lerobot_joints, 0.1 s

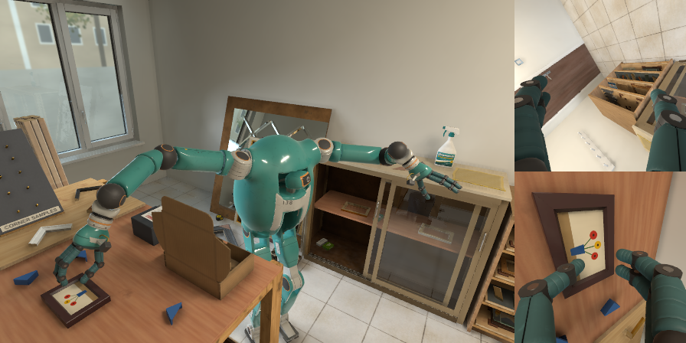R joints 79 111 -88 59 94 -56 37, 328 -870 64, 22 -53 -82, 33 -75 58, 39, tips 0 -29 146, 12 28 147, -12 27 147. L joints 67 71 -31 112 41 -103 35, 559 393 130, 65 45 -62, -75 21 -63, 126, tips 0 75 145, 12 -74 147, -12 -74 147. Torso joints 479. Base. Camera 1111 -769 637, -80 47 -38, 50 87 2
{"right_j1.pos": 78.8, "right_j2.pos": 111.2, "right_j3.pos": -88.2, "right_j4.pos": 58.5, "right_j5.pos": 94.2, "right_j6.pos": -55.8, "right_j7.pos": 37.0, "right_grip.pos": 31, "right_thumb_x.pos": 0.0, "right_thumb_y.pos": -28.8, "right_thumb_z.pos": 145.6, "right_index_x.pos": 11.5, "right_index_y.pos": 28.0, "right_index_z.pos": 146.9, "right_middle_x.pos": -11.5, "right_middle_y.pos": 27.4, "right_middle_z.pos": 147.1, "left_j1.pos": 66.6, "left_j2.pos": 70.8, "left_j3.pos": -30.9, "left_j4.pos": 112.1, "left_j5.pos": 40.9, "left_j6.pos": -103.4, "left_j7.pos": 35.0, "left_grip.pos": 100, "left_thumb_x.pos": 0.0, "left_thumb_y.pos": 75.1, "left_thumb_z.pos": 145.4, "left_index_x.pos": 11.5, "left_index_y.pos": -74.1, "left_index_z.pos": 146.5, "left_middle_x.pos": -11.5, "left_middle_y.pos": -74.1, "left_middle_z.pos": 146.5, "t1.pos": 478.9, "forward.pos": 0.0, "left.pos": 0.0, "turn_left.pos": 0.0}

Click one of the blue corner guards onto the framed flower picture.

{"right_j1.pos": 78.5, "right_j2.pos": 110.8, "right_j3.pos": -88.5, "right_j4.pos": 57.7, "right_j5.pos": 94.9, "right_j6.pos": -55.4, "right_j7.pos": 36.3, "right_grip.pos": 31, "right_thumb_x.pos": 0.0, "right_thumb_y.pos": -28.4, "right_thumb_z.pos": 145.5, "right_index_x.pos": 11.5, "right_index_y.pos": 28.1, "right_index_z.pos": 146.8, "right_middle_x.pos": -11.5, "right_middle_y.pos": 27.5, "right_middle_z.pos": 147.1, "left_j1.pos": 66.6, "left_j2.pos": 70.9, "left_j3.pos": -30.8, "left_j4.pos": 112.2, "left_j5.pos": 41.0, "left_j6.pos": -103.4, "left_j7.pos": 35.0, "left_grip.pos": 100, "left_thumb_x.pos": 0.0, "left_thumb_y.pos": 75.1, "left_thumb_z.pos": 145.4, "left_index_x.pos": 11.5, "left_index_y.pos": -74.1, "left_index_z.pos": 146.5, "left_middle_x.pos": -11.5, "left_middle_y.pos": -74.1, "left_middle_z.pos": 146.5, "t1.pos": 478.8, "forward.pos": 0.0, "left.pos": -0.1, "turn_left.pos": 0.0}
